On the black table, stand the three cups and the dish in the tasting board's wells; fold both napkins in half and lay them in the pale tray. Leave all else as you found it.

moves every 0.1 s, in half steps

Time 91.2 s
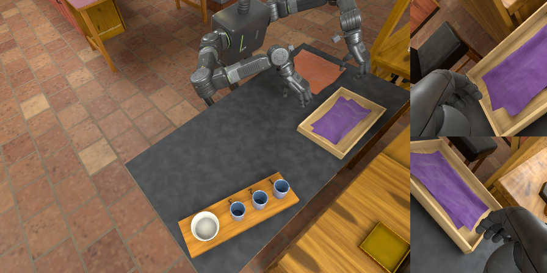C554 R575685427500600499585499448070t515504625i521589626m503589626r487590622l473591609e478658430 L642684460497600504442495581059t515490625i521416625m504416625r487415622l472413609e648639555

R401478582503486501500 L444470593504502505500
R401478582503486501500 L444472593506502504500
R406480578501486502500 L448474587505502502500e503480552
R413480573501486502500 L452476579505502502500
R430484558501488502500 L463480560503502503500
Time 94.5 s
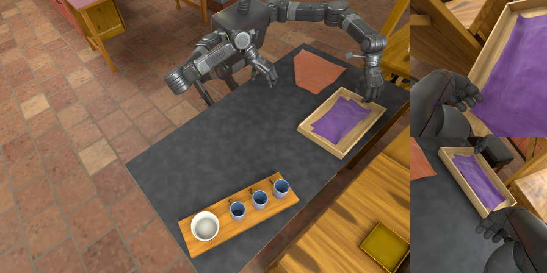C554 R545679450500600500592500461070t515504625i521589626m503589626r487590622l473592608e452659438 L658705438500600498493502600048t515484625i521422625m504421625r487421622l472419609e646660540

L506532493
L504534499
L500536500
L499536503
L499532503
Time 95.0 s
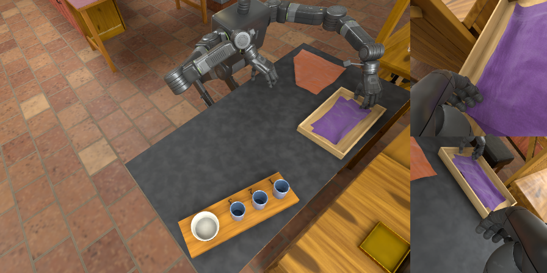C554 R545679450501600500592499461070t515504625i521589626m503589626r487590622l473592608e452659438 L659714437500600498493502600048t515484625i521422625m504421625r487421622l472419609e646665539

L500528504
L501516502
hold
hold
hold
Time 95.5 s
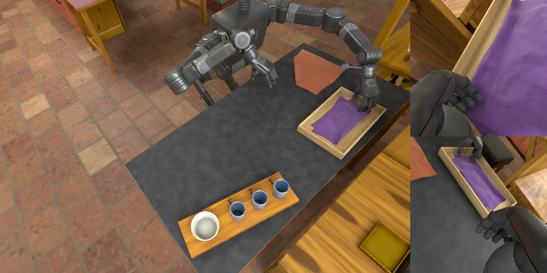C554 R545679451501600500592499461070t515504625i521589626m503589626r487590622l473592608e452659438 L659717437500600498493502600049t515485625i521422625m504421625r487421622l472419609e646667539

L501504502504500500500
L501504502506500500500t500503500i500498500m500498500r500498500l500498500
L500504500506494500500
L503502501503488501500t500504500i500497501m500497501r500497500l500497500
L503504501500484500500t500503500i500494501m500495501r500497500l500497500
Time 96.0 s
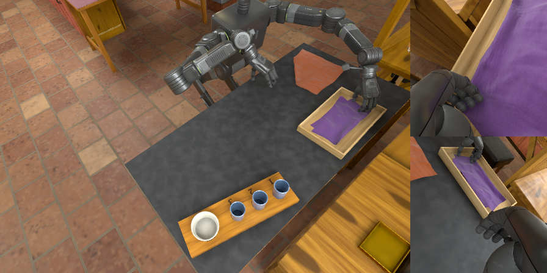C554 R545679451501600500592499461070t515504625i521589626m503589626r487590622l473592608e452659438 L659717437500600501490499599052t515487624i521421625m504421625r487419622l472417609e645666537

L505504502500484500500l500498500
L505504502502484499500t500503500i500492500m500493500r500496500l500497500e497488497
L505504502503486501500t500502500r500498500l500498500
L504504500502486499500t500504500i500491499m500492500r500496500l501499501
L504504500500488500500m500494500l500497500
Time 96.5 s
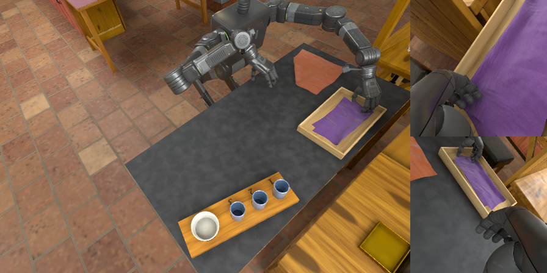C554 R545679450501600500592500461070t515504625i521589626m503589626r487590622l473592608e452659438 L660717436500600500478500598064t515491625i521413626m504413625r487415622l472412609e645664537

L504504500502488499500t500505500i500492499m500492500r500495500l501498500
L504504500503488501500i500497500l500496499
L504504500503488501500t500505500m499492501r500495499l500495498
L503504501500490500500m499493501
L503504503500490500500t500505500i500499501m499491501r500495500l500495498
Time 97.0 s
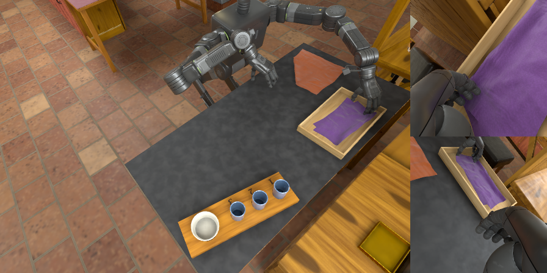C554 R545679451501600500592499461070t515504625i521589626m503589626r487590622l473592608e452659438 L661717435500600500469500595077t515498625i521407625m504405625r487408621l473408608e644664537

L505504502502490499500
L505504502503492501500t500505500i500497500m500492500r501495500l499494498
L504504500503492501500t500504500i500496500m500494500r501496500l499495498
L504504500503492501500t500505500i500495500m500494500r500496500l500496498
L503504501503492501500i500497500m499496500r500497500
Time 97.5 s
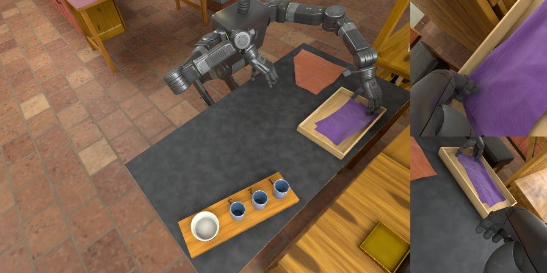C554 R545679450501600500592499461070t515504625i521589626m503589626r487590622l473592608e452659438 L661717435500600499463501593091t514505625i521401626m504396625r488401622l472401605e644663536

hold
Lt501499500r500501500l499500500
Lt501494501i500502501m500503501r500503500l499500500
Lt501488502i500505501m500505501
Lt500487502i500507501m500506501l500499500
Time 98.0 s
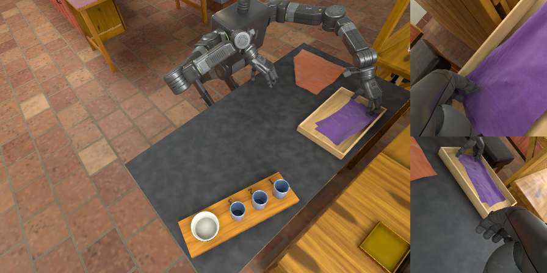C554 R545679450501600500592499461070t515504625i521589626m503589626r487590622l473592608e452659438 L662717435500600499461501592088t515501625i521401626m504395625r488402622l472404606e644663535

hold
Lt500494500r500501500
Lt500498500i500501500l500501500
Lt500501500i500499500r500502500
Lt500503499l500501501
L503500501495500498500t500503499
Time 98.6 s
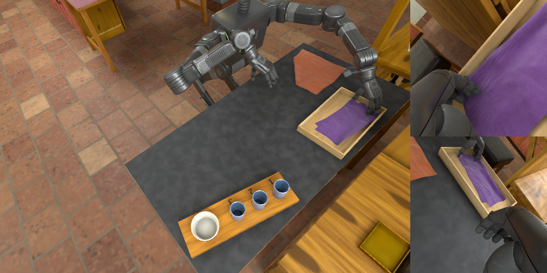C554 R545679450501600500592499461070t515504625i521589626m503589626r487590622l473592608e452659438 L662717435500600500461500592079t515495626i521405627m504399625r488404622l472404606e643663535

L505492496484500493500t500506499i500498499r500499500l500499500
L502488495482504492500t500506499i500497499m499500500
L497490499487512494500t500495500i500500499m500502500r500501500l500501500
L491494504495520498500t500487501i500504501m500503500
L490498506498522501500t500479500i500509501m500506500e506504509
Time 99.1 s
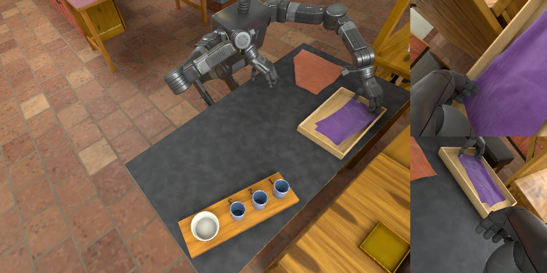C554 R545679450501600500592500461070t515504625i521589626m503589626r487590622l473592608e452659438 L662716433504599490467510594078t515496625i521405626m504402626r488405622l472405607e646663539

L488498507501522502500t500502499i500503500m500503500r500504500l500501501
L490498508500522500500t500508499i500500499m500505500l500502501
L490498508500522500500t500508499i500499499m500505500r500505500l500505502
L492498507498522501500i500502499r500504500
L490498508500522500500t500497500i500503500m500505500r500505500l500505501
